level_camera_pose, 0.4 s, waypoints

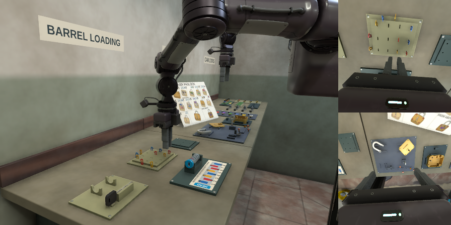R 293 38 1159, 0 100 0, 43 0 90, 110. L 0 260 744, 3 100 -1, 44 0 90, 13. Base. Camera 325, 0 19 98, 100 -3 0
R573509540500600500543500590110 L500565436503600499544500590013 B500500500

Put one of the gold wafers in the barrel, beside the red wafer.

R573510540 L497571440503600498545500590013
